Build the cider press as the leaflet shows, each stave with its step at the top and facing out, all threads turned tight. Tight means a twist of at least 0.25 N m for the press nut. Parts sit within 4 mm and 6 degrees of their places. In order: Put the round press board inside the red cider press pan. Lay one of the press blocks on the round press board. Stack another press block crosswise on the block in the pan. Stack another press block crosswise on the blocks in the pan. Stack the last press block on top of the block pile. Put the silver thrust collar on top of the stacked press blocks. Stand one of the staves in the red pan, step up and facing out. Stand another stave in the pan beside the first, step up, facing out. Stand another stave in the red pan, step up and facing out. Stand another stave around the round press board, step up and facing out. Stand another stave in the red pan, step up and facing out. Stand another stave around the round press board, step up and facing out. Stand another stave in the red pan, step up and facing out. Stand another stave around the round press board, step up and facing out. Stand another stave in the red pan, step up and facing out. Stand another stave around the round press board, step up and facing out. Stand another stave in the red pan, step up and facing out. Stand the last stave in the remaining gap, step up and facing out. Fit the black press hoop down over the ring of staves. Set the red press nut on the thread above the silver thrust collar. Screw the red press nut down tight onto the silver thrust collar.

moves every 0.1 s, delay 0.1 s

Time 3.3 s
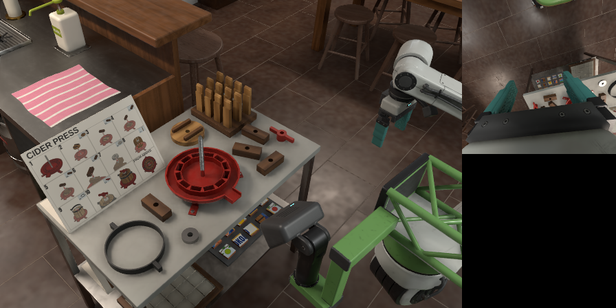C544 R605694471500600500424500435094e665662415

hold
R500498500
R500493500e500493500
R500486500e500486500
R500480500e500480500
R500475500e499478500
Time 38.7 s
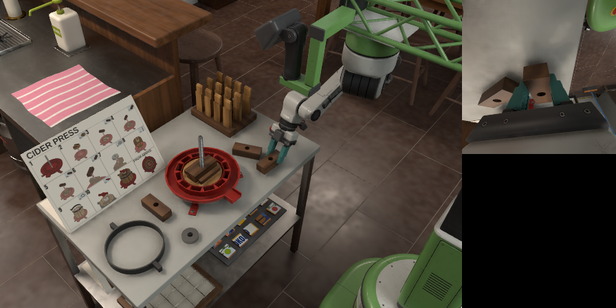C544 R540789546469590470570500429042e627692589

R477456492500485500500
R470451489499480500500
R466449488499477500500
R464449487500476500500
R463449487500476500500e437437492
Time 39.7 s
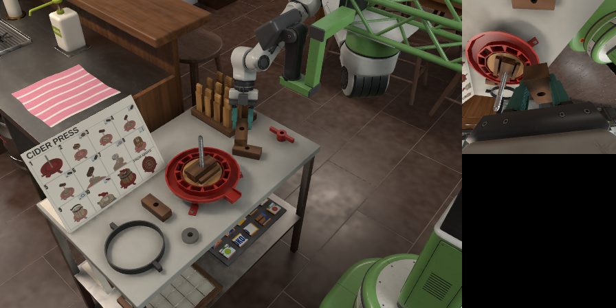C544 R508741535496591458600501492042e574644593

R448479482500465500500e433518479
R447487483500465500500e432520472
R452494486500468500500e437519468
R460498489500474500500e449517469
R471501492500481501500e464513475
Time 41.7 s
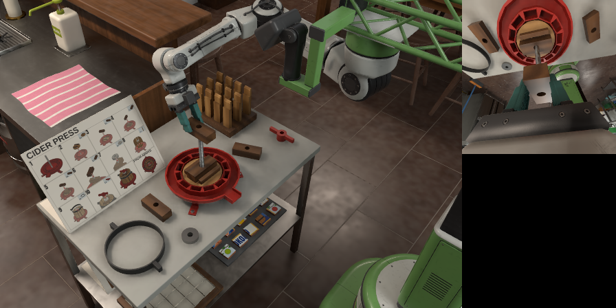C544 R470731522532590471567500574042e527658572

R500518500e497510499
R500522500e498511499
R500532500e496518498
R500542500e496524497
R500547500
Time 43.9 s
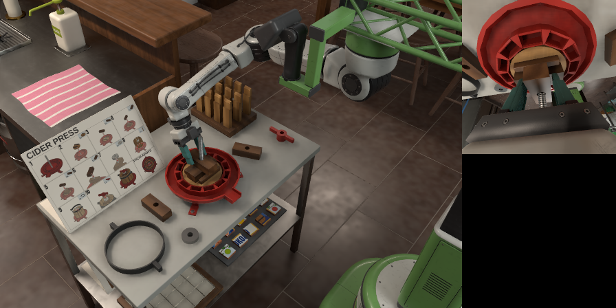C544 R470766522532590471567500574052e524679569

R495477514500498501500
R502477526501495501500e509482510
R514484541502491502500e516482517
R526496550503488503508e528487526
R537508552503486504500e537494531
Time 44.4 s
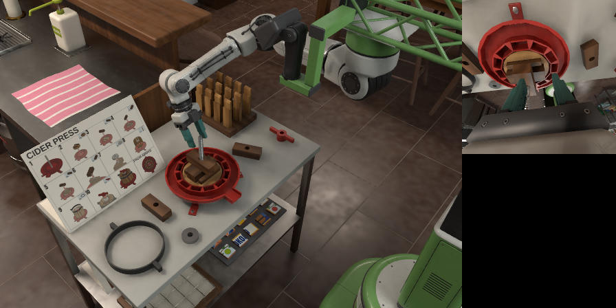C544 R472756537533591476559500581052e528672573

R544518546503485504500e540498530
R548529538502486504500
R548535528502487504500e538510522
R546537520502489503500e533509517
R538533513501491503500e526509512
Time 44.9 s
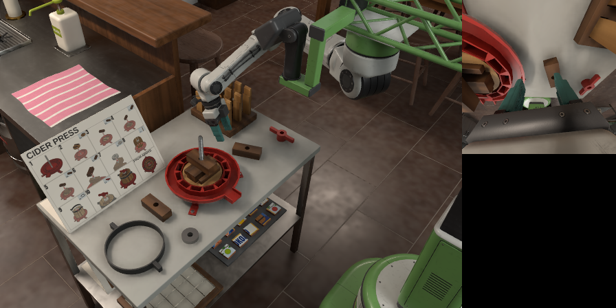C544 R495769557530595488537500593060e548673588

R529526508501494502500
R518515505501496501500
R510509503
R504504501
R502501500500500500500
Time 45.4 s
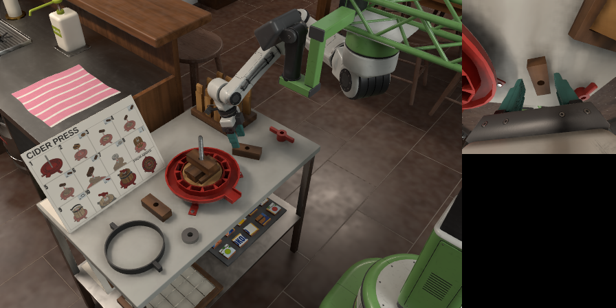C544 R507780561529595491529500596060e557677592

hold
hold
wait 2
R500506500
R501514499
R501522499
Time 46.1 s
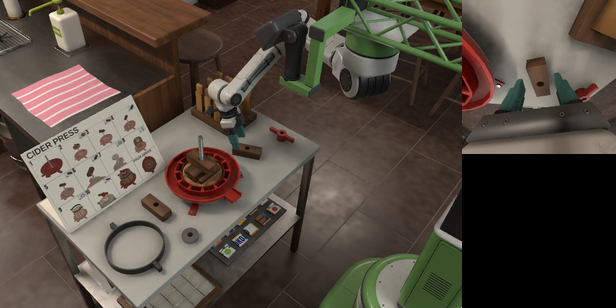C544 R507781561529595491529500596060e558678592

R500524499500500501460
R500518499500500500460
R500510500500500500460
R500504500500500500460
R500501500500500500460
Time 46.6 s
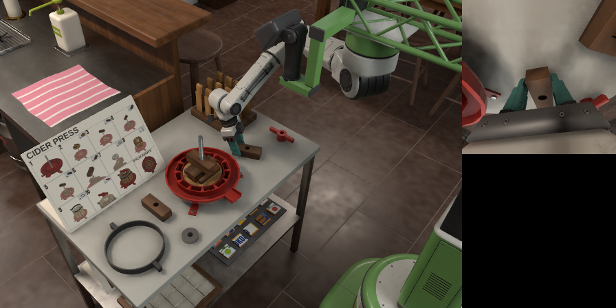C544 R507791560529595491529500596044e557685591

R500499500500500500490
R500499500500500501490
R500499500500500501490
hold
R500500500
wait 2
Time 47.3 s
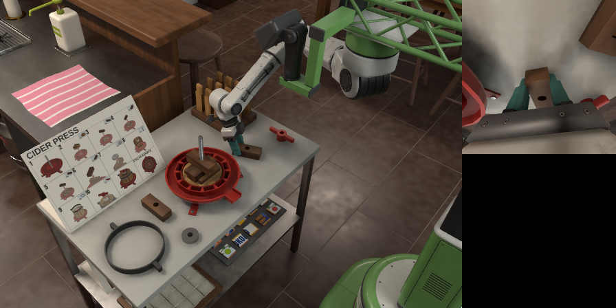C544 R507791561528596491529500596042e557685591

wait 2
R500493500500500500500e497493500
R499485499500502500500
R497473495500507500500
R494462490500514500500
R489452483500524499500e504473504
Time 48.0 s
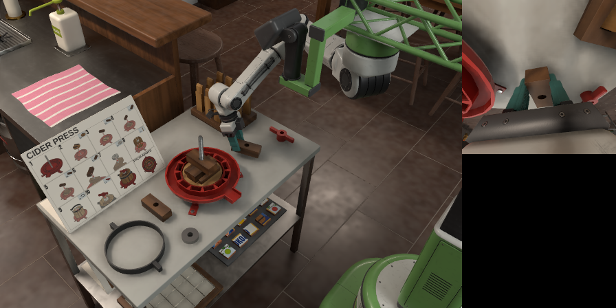C544 R507785560527596490533500594042e558681592

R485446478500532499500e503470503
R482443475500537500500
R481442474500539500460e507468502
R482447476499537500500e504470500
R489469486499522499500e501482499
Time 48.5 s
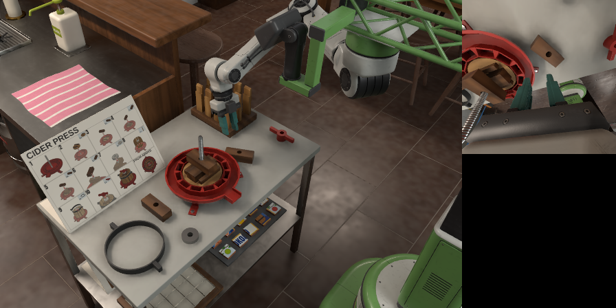C544 R499756548517596477580500560032e561665593

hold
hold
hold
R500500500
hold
